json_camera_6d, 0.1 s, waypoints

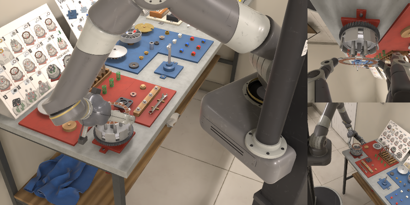R -139 32 1160, 31 8 95, -90 -28 33, 116, tips 0 -72 176, 30 103 174, 0 67 178, -30 95 176. Base. Camera 862, 1 -79 -61
{"arm": {"position": [-0.139, 0.032, 1.160], "rotation": [-0.294, 0.956, 0.013, -0.902, -0.282, 0.325], "gripper": 0.116, "thumb": [0.000, -0.072, 0.176], "index": [0.030, 0.103, 0.174], "middle": [0.000, 0.067, 0.178], "ring": [-0.030, 0.095, 0.176]}, "base": [0.000, 0.000, 0.000]}

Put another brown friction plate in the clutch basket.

{"arm": {"position": [-0.138, 0.042, 1.167], "rotation": [-0.290, 0.957, 0.014, -0.903, -0.279, 0.327], "gripper": 0.101, "thumb": [0.000, -0.059, 0.177], "index": [0.030, 0.109, 0.170], "middle": [0.000, 0.047, 0.178], "ring": [-0.030, 0.095, 0.176]}, "base": [0.000, 0.000, 0.000]}
